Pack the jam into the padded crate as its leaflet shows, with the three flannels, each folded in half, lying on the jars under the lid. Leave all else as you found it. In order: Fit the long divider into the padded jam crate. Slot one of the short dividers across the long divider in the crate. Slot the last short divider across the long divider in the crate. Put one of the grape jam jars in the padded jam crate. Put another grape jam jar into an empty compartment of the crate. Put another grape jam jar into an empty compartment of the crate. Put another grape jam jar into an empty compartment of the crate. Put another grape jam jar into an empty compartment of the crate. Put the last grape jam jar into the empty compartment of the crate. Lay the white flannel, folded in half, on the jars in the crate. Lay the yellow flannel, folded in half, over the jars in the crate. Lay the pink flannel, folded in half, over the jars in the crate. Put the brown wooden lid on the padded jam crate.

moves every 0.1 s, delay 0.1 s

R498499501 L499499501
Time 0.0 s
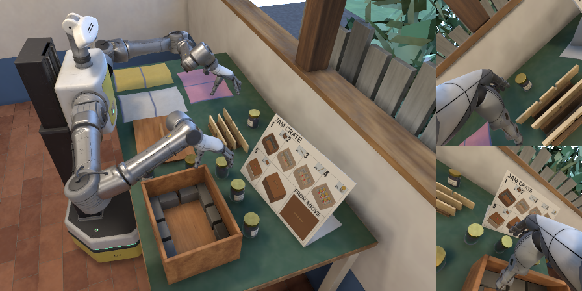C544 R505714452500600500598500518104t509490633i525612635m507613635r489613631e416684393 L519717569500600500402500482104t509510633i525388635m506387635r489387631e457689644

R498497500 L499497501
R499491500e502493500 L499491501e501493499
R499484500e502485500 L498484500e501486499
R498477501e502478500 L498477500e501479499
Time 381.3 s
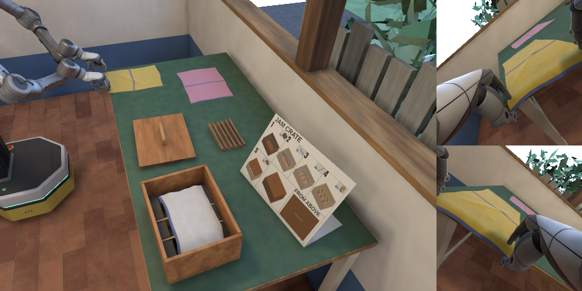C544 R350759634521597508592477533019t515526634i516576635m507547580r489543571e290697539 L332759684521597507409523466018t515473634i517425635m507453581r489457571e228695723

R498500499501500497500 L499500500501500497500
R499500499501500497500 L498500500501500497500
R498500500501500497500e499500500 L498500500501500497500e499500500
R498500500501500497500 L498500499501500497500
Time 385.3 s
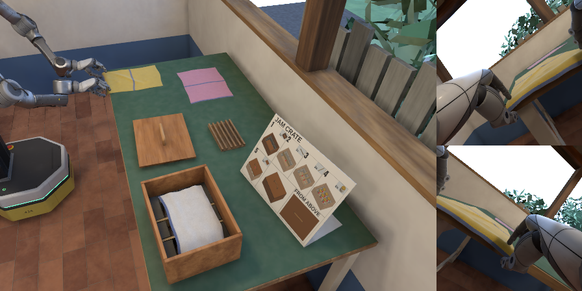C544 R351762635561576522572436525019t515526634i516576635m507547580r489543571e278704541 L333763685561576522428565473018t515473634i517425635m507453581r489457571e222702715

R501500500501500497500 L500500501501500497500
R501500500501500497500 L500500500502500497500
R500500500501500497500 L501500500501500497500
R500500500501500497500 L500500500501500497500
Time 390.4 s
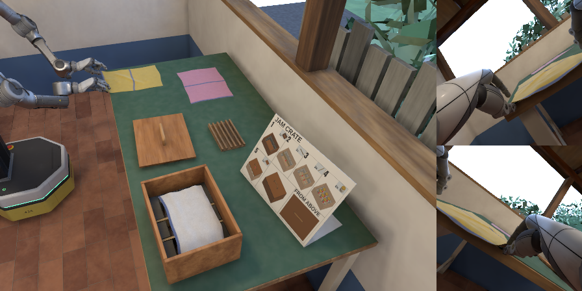C544 R352760635567570524566429523000t518549635i516572636m507547580r489543571e279704542 L334761685567570524434571475003t518455634i516418635m507453581r489457571e223702714

Ri501494500 Lt500498500
hold
Ri500495500 Lt500498500
Ri500494500 Lt501497500
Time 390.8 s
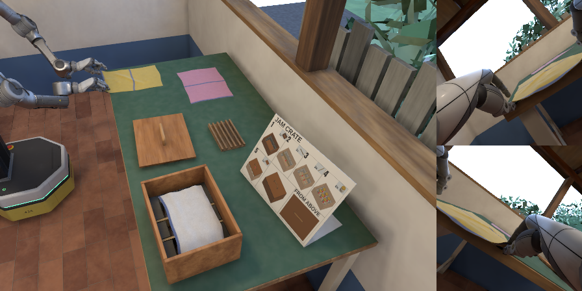C544 R352760635567570524566429523000t518549635i517566636m507547580r489543571e279704542 L334761685567570524434571475001t518453634i516418635m507453581r489457571e223702714

hold
Ri501493499 Lt500497499i500505500m500500499
Ri501492499 Lt501487494i501517497m500500497r500499498
Ri501492499 Lt500500501i500502501m499500500r500499500
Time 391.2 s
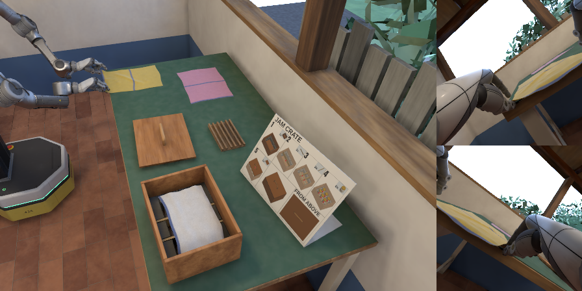C544 R352760635567570524566429523000t518547635i517563636m507547580r489543571e279704542 L334761685567570524434571475000t519449633i516421635m507453580r489457571e223702714

Ri501492499 Li499500501m500500501r500500501
Rt501514495i502486495m500500499r500500499 Li500500501
Rt503529489i505473488m500500497r500500497 Li500505500
Rt505541480i508462479m500500496 Li500506500
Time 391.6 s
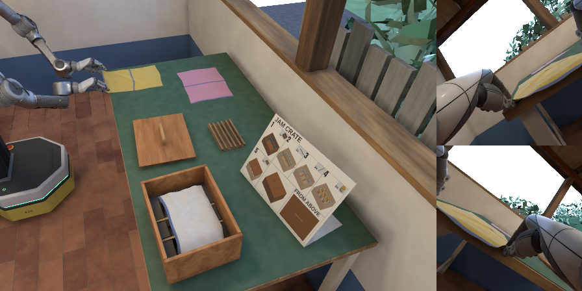C544 R352760635567570524566429523000t518546636i517560637m507547580r489543571e279704542 L334761685567570524434571475000t518450635i516426635m507453580r489457572e223702714

Rt505541479i508461478r500500497 Li500505500
Rt505541479m500500497r500500497 Li500505500
Rt505540479m500500497r500500497 Li500506500
Rt505540479m500500497r500500497 Li500505500
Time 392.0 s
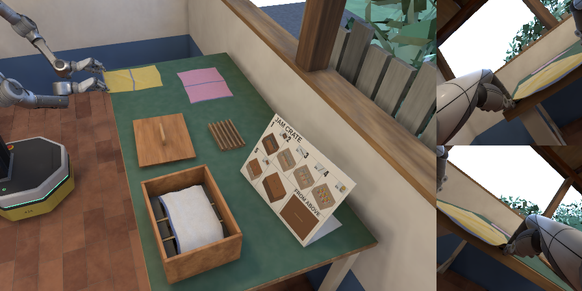C544 R352760635567570524566429523000t518547635i517561637m507547575r489543567e279704542 L334761685567570524434571475000t518450635i517432636m507453580r489457572e223702714

Rt505540479m500500497r500501497 Li500506500
Rt505540479m500500497r500501497 Li501506500
Rt505540479m500500497r500501497 Li501507499
Rt505540479m500500497 Li501508499
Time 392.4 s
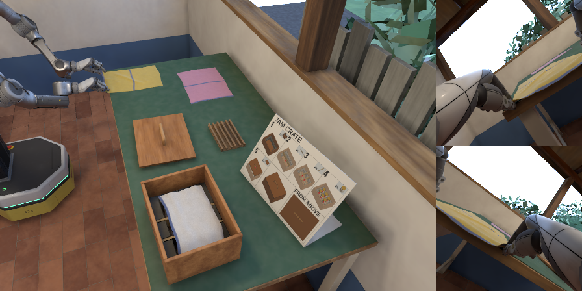C544 R352760635567570524566429523000t518547635i517561637m507547571r489544563e279704542 L334761685567570524434571475000t518452635i517436637m507453580r489457572e223702714

Rt505540479m500501497r500501498 Li501508499
Rt505540479 Lt502485495i503516495m500500499r500500499
Rt505540479r500502499 Lt504470487i506529486m500500496r500500497
Rt505540479 Lt505459479i508539478
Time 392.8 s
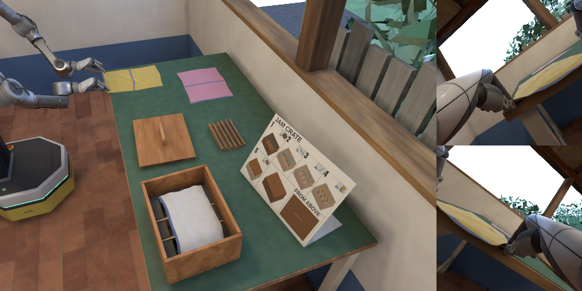C544 R352760635567570524566429523000t518547635i517561637m507548568r489545561e279704542 L334760685567570524434571475000t518453636i517439637m507453580r489457571e223702714

Rt505540479 L499499499t505460479m500500497r500500497
Rt505540479 Lt505461480m500500497r500500497
Rt505540479 Lt505461480m500500497r500500497
Rt505540479 Lt505461480m500500497r500500497
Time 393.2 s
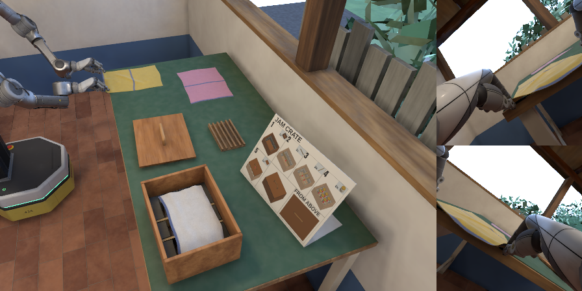C544 R352760635567570524566429523000t518547635i517561637m507548568r489547560e279704542 L333760685567570524434571475000t518451635i517439636m507453575r489457567e223702714

Rt505540479 Lt505462480m500500497r500499497
Rt505540479 Lt505462480m500500497r500499497
Rt505540479 Lt505462480m500500497r500499497
Rt505540479 Lt505462480m500500497
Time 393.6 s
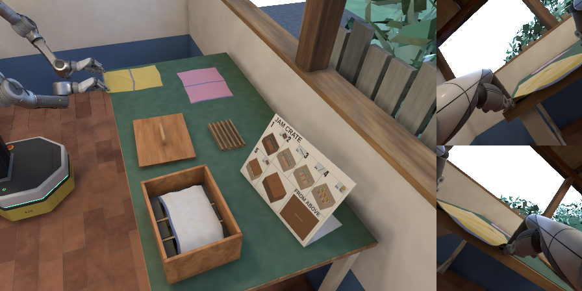C544 R352760635567570524566429523000t518547635i517561637m507548568r489547560e279704542 L334760685567570524434571475000t518451635i517439636m507452571r489456563e223702714

Rt505540479 Lt505462480m500499497r500499498
Rt505540479 Lt505462480
Rt505540479 Lt505462480r500499499
Rt505540479 Lt505462480r500499499
Rt505540479 Lt505462480
Rt505540479 Lt505462480
Rt505540479 Lt505462480
Rt505540479 Lt505462480
R500497500t505540479 L500497500t505462480
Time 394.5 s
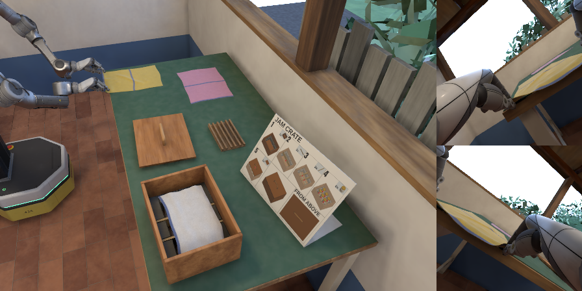C544 R352760635567570524566429523000t518547635i517561637m507548568r489547560e279704542 L334760685567570524434571475000t518451635i517439636m507451568r489454560e223702714

R501491500t505540479 L501491500t505462480
R503484501499499502500t505540479 L503484501500501502500t505462480
R505479502498499504500t505540479 L505479502500501503500t505462480
R507477503498500505500t505540479 L507477503499500505500t505462480e504492512
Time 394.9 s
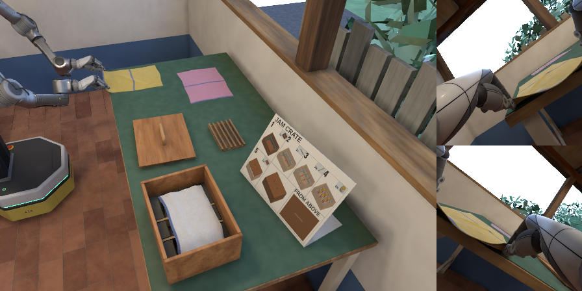C544 R353756635565572524567430525000t518547635i517561637m507548568r489547560e280703541 L335756685566572524433570476000t518451635i517439636m507451568r489454560e222702716

R508477504498500505500t505540479 L508477502498500506500t505462480e506491511
R509477504498500505500t505540479 L509477503498500506500t505462480
R510476504498500506500t505540479 L510476503498500505500t505462480
R510476504498500506500t505540479e514491500 L509477503498500505500t505462480
